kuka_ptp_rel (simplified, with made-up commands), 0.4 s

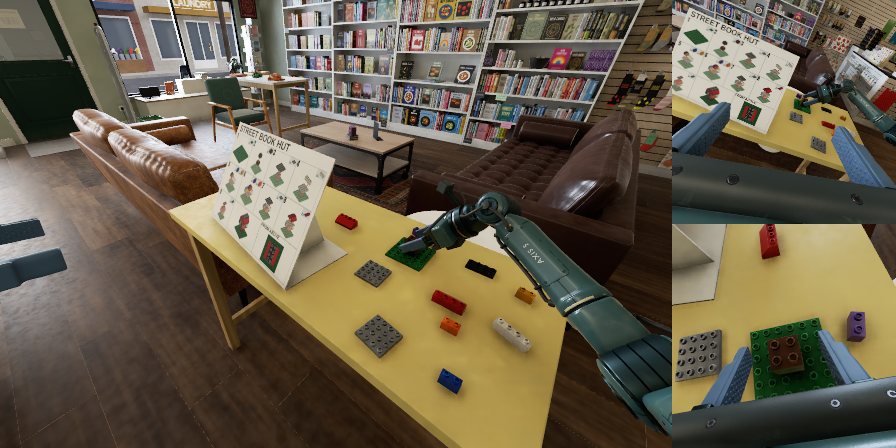R joints 55 28 -36 65 -107 66 -37, 670 -178 46, 46 56 -69, 77 -63 0, 71. L joints 8 33 58 142 -80 91 0, 325 306 289, 78 -60 -18, -59 -80 13, 110. Torso joints 265. Base. Camera 118 2 453, 84 2 -55, 3 -100 0

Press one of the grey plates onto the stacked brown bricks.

R: PTP_REL {A1 0.23, A2 0.10, A3 -0.02, A4 0.26, A5 0.01, A6 0.26, A7 0.33}
R: GRIP(81.4)
